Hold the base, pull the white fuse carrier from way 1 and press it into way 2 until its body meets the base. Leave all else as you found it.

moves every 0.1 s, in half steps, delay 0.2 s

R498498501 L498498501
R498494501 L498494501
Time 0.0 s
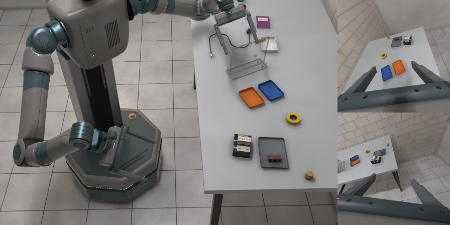C549 R476789445577563505478534409128e362799463 L573780584533562429406526478128e532799687

R498482501e502484499 L498482501e502482499
R498466501e500468500 L498464501e502466499
R497448502e502450499 L497446502e502448499
R496434500e503440498 L497432502e507436501
R496430500e505438497 L496430500e507434501
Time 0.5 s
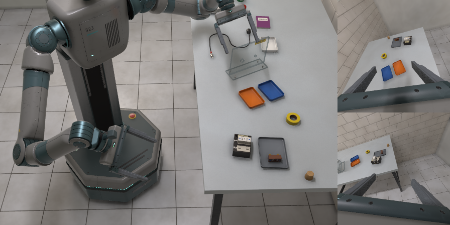C549 R476787445577563505478534409128e362797463 L573778583533562429406526478128e533797687

R497432499e505438497 L497432499e506434499
R498436501e503440498 L497438499e504438500
R498442501e502444499 L498442501e502442499
R498444501e500446500 L498444501e500446500
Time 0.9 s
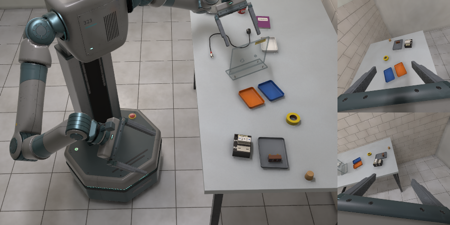C549 R476776445577563505478534409128e362788462 L573767584533562429406526478128e534787687

R498444501e500446500 L497442502e500446500
R498446501e501446502 L497444502e499446498
R497454502e498450505 L497452502e493452499
R497470502e498466505 L498468501e493466499
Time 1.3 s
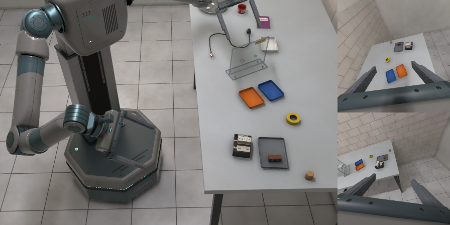C549 R476767445577563505478534409128e362778462 L573758584533562429406526478128e534778687

hold
hold
hold
R510502506499500498500 L498504488503502501500
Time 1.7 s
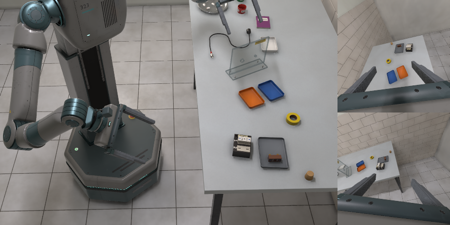C549 R476762445577563505478534409128e362772463 L573752584533562429406526478128e532772687

R523508517497500499500 L495512471505502502500
R549522534495500498500 L495526438509506504500
R571534547490500499500 L495536413513508506500
R584540556489498497500 L496544399516508507500
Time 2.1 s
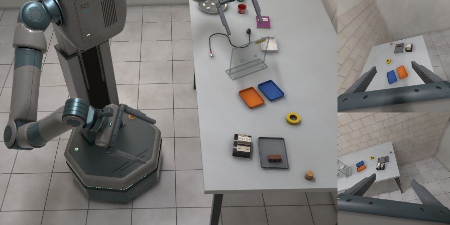C549 R478762445577563505478534409128e363773463 L573753582533563430406526479128e534770686

R586542559488498495500 L495546397518508508500
R582542559489500497500 L495546402517508506500e575436434
R578540557489500497500 L495544406516508507500e563476409
R575540556489500497500 L493544407516510507500e550520385
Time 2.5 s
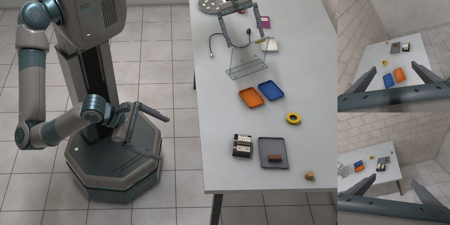C549 R490768453578563502479529407128e371777466 L573760567527570434404523485128e545759681

R581544558489500497500 L494546400516510507500e540544360
R589550564488498495486 L491552388518512508460
R594554569488498495500 L491556379518512508460
R598558571486498496500 L491560374521512509460
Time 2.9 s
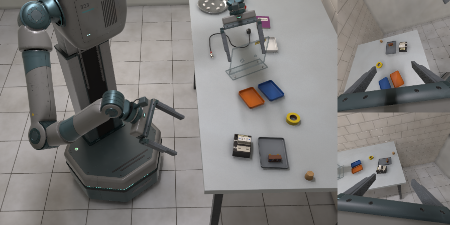C549 R503775462579562498479524405128e381783471 L572768552521577440402520492128e554758665

R597560569486500496500 L490562377521510509500
R597562569486500496500 L491564379521510509500
R598564567486500496500 L490568381521510509500
R598566567485498494500 L491572383520512507500
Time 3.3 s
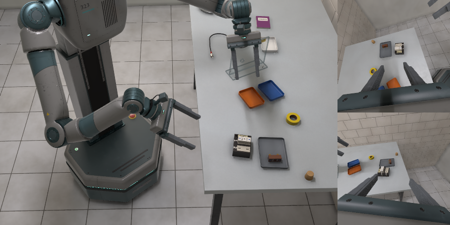C549 R520785473580560495481517403114e393788479 L572778532513585448401515500070e557765640

R597570562485498494500 L491578388520512507500
R597574558485500494500 L492582392520512507500
R595578550486500496500 L491588399519510510500
R592580544486500496500 L492594408518510508500e466504379
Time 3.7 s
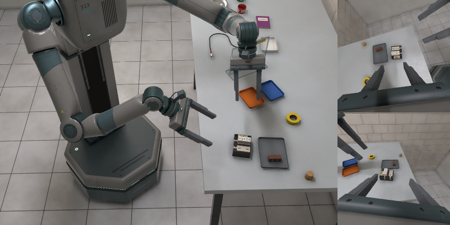C549 R536796483581558491482510402114e404793489 L571790513506591458401510508070e556767616

R581576533489500497500 L493592426517508506500e464506396
R567568522491500496500 L494586444515508506500
R547554510492500498500 L494566465511506503500
R530538504 L495548482506504503500
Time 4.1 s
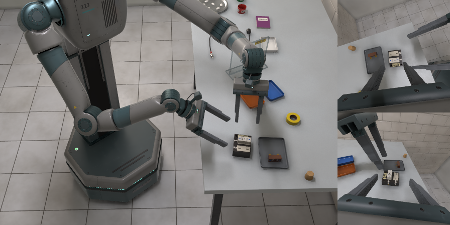C549 R552809490582556487482503402114e415796500 L570805498498595469401503515070e552767597

R516520500 L496526493
L496512498
R500502500
L497500499
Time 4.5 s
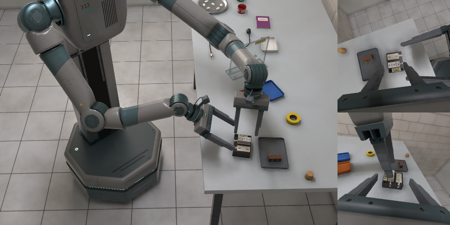C549 R558816492582555485482500402114e419796504 L569814493495596474402500518070e549767591

hold
R497498499
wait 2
R496496500 L496494500
L494494501
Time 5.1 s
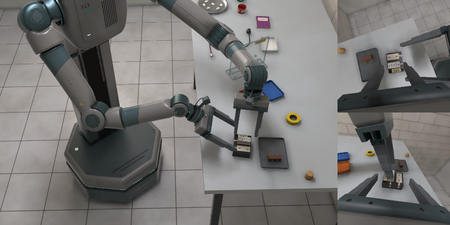C549 R559817491582555485482500402114e419796504 L569815493495596474402500518070e548768590

R496496500 L494494501502500499500
R496496500
hold
hold
R506512499 L500506500
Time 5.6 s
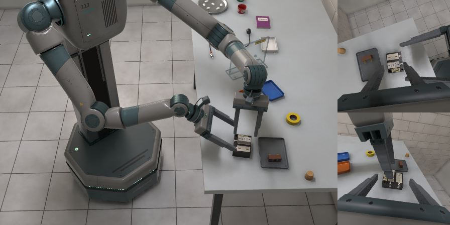C549 R559817491582555485482500402114e419796504 L569815493495597475402500518070e548768590

R516526496 L500518500
R529546495 L498532497
R537556493499498498500 L497540495
R538556494 L497540495
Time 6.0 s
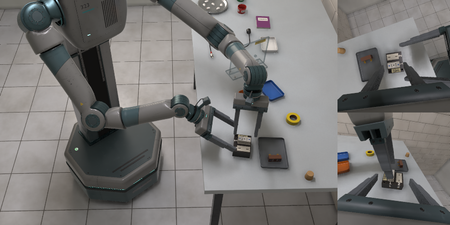C549 R560818491582555485482500402114e420796505 L569816493496597475402500518070e548768590

R533548493 L497536495
R525534495 L496526498
R516522496 L496516498
hold
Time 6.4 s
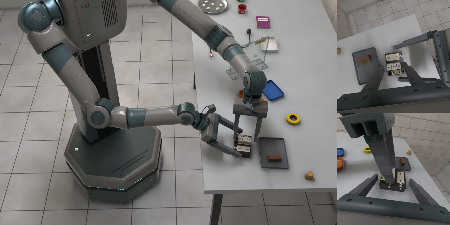C549 R566828490583554486483500401114e425794507 L569822492495597475402500518070e547770590

hold
hold
R498498501500500500460 L497498502498500501460
R497498502500500500460 L497498502498500501460
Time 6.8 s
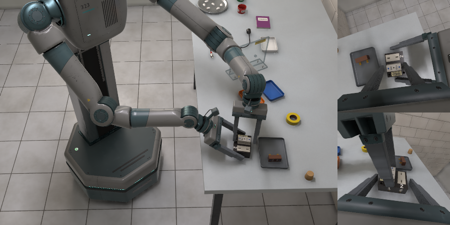C549 R568831489583554486483500401114e427793508 L569825492495597475402500518070e546770589

R497498502500500500460 L498498501500500500460
R497498499500500500490 L498498501500500500490
R497498499500500500490 L498498501500500500490
R497498499500500500490 L498498501500500500490
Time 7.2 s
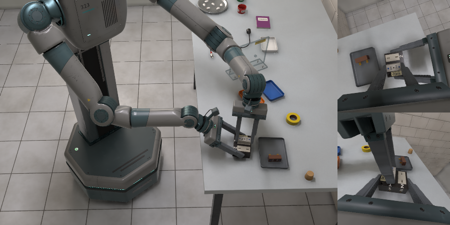C549 R568831490583554486483500401090e427792508 L569825492495596474402500518049e546771590

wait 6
R497504499 L498496501
R497512499 L498492501
R497516499 L498488501
R497518499 L498482501
R497520499 L497476499
L496470500
R495520498 L496466500
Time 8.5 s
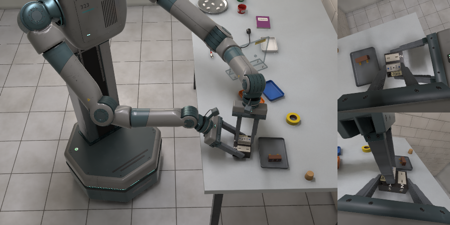C549 R568831490583554486483500401090e428792508 L569825492496596474402500518049e546770590

L495460498
L495460498
L495462498
L497478499
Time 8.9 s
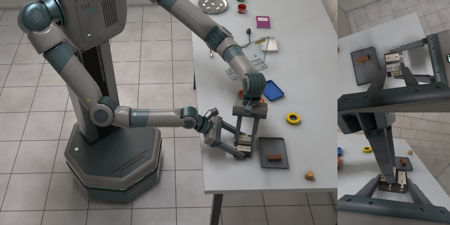C549 R569830490584552486484500401090e427793508 L569824492496597475402500517049e547770590

R495520498
hold
hold
hold
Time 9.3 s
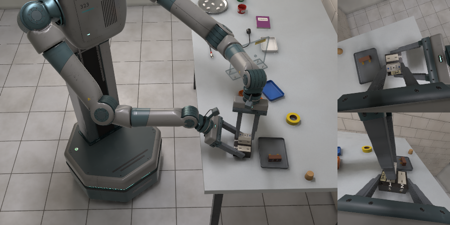C549 R569831490583554486483500401090e428792508 L569819492495596474402500518049e547768589

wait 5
L500500491
L497500483
L495500471500498500500
L494500462
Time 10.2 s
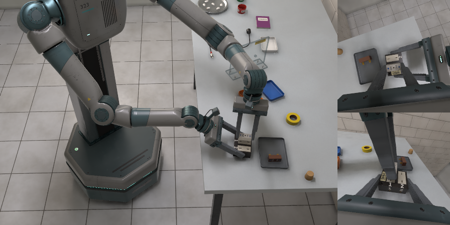C549 R569831490583554486483500401090e428792508 L569819491495596474402500518049e547768589

L493504460
L495506464
L497508474
L498508485
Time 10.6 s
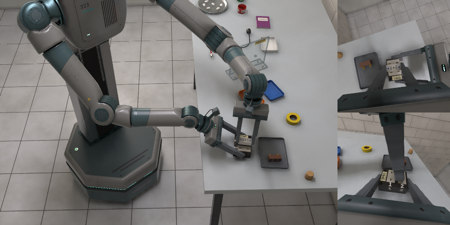C549 R569831490583554486483500401090e428792508 L568820486495597474401499517049e546767584

L498512492
L498516497
L497522499e489514493
L498526501
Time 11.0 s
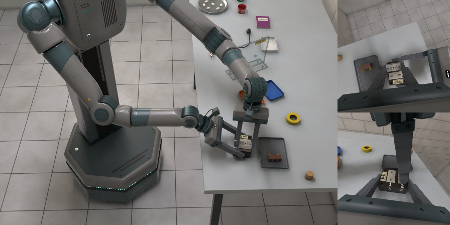C549 R569831490583554486483500401090e428792508 L568821483495596474401500517049e544766581

R493518499 L498530501
R493516499 L500536500
R493514499 L500534500502498499500
R493512499 L500536500
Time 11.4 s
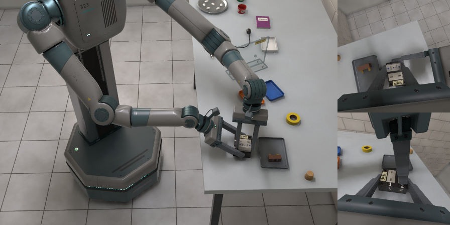C549 R569831490583554486483500401090e428792508 L568823483495596474402500517049e543768580

hold
L500530500
L500518500
L500508500
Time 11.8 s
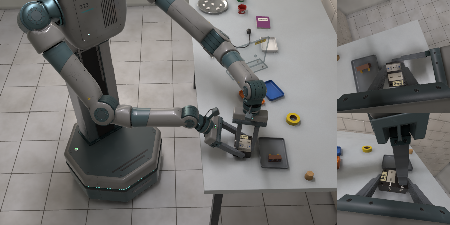C549 R569831490583554486483500401090e429792508 L568825483495596474401500517049e543768580

L500500500
L498494501
L498492501
hold
hold
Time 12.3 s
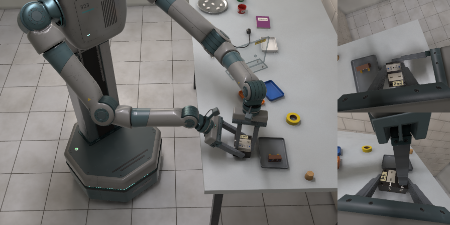C549 R569831490583554486483500401090e428792508 L568825483495597475401500517049e543768580

hold
R495506498 L500494500
R497500499500502500524 L500496500500500500521
R497498499
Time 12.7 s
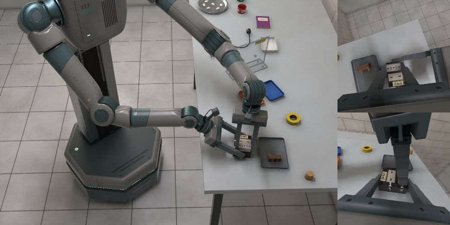C549 R569831490583554486483500401090e428793508 L568825483496597474401500517049e543768581

L498500501
hold
R497494502 L497498502
R492490502 L497490502
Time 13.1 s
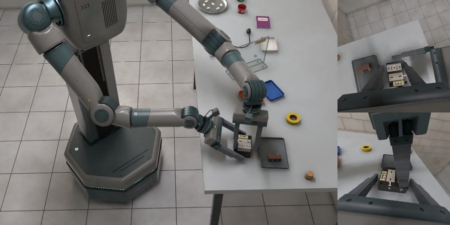C549 R569831489583554485483500402114e428793508 L568824483495597474401500517070e543768580

R483480503 L498476504
R468464504 L498452508
R452444509 L499428514
R433428512 L499406519
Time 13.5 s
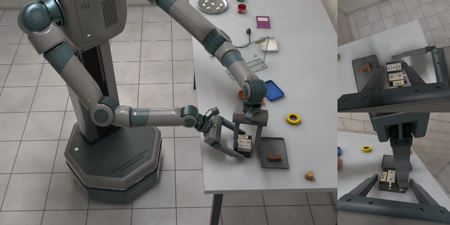C549 R568830490583554485482500402114e427793508 L568823483495597475401500517070e544767581

R423420514 L499394523
R419422516 L499392523e521464504
R425428513 L500400521e516466500
R440446508 L501424518
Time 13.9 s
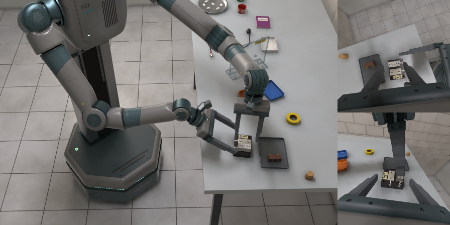C549 R559820491583554485482500402114e419797505 L569811485496597474401500517070e548763583

R457462506 L501446513
R477478504 L498470508
L498484504
hold
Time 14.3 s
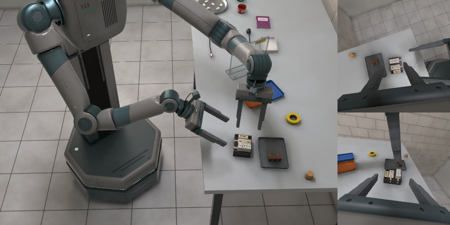C549 R549811493583554485482500402114e412799503 L569797488496597474401500517070e550759584

hold
hold
hold
hold
L496498500
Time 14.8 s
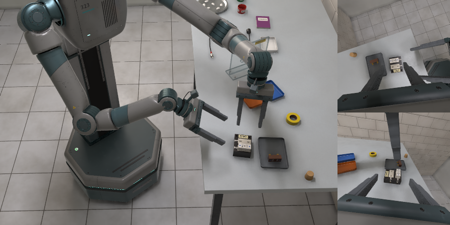C549 R548809493583554485483500402114e411799502 L569795489495597474401500517070e551758584

L494498501
hold
hold
hold
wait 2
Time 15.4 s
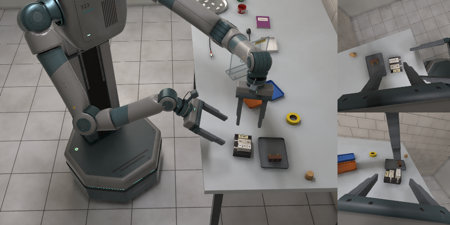C549 R548810493583554485483500402114e411799502 L569795489495597474401500517070e551758584

hold
hold
hold
hold
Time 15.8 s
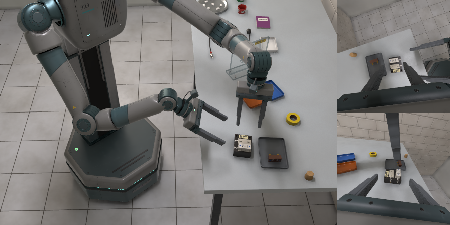C549 R548810493583554485483500402114e411799502 L569795489495597474401500517070e551758584

hold
hold
hold
hold
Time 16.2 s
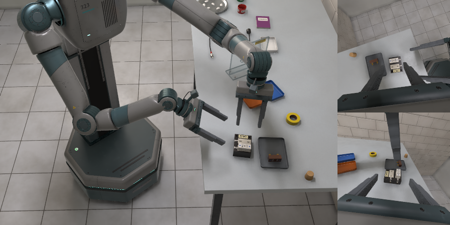C549 R548810493583554485483500402114e411799502 L569795489495597474401500517070e551758584

done
